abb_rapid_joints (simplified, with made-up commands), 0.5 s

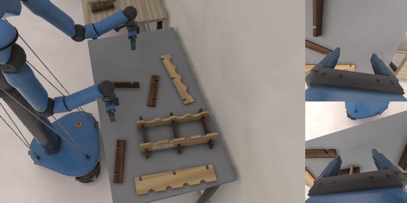R joints -1 -2 115 0 -113 1, 410 -211 132, 0 0 -100, 0 100 0, 94. L joints 3 26 87 0 -114 -3, 579 239 192, 0 0 -100, 0 100 0, 94. Torso joints 816. Base. Camera 484 -973 1383, 10 53 -84, 99 -16 2
T_ROB_R: MoveAbsJ [-0.9,-2.3,115.2,0.1,-112.7,1.0], v10, fine, tool0;
T_ROB_R: g_MoveTo 94.0;
T_ROB_L: MoveAbsJ [2.8,26.3,87.4,0.0,-113.7,-2.8], v10, fine, tool0;
T_ROB_L: g_MoveTo 94.0;
Set_torso [815.9];
Set_base [0.0,0.0,0.0];

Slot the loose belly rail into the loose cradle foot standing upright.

T_ROB_R: MoveAbsJ [-1.1,-2.3,115.2,0.0,-112.8,1.1], v400, fine, tool0;
T_ROB_L: MoveAbsJ [2.9,26.3,87.3,0.1,-113.6,-2.9], v400, fine, tool0;
Set_base [60.0,9.8,16.1];
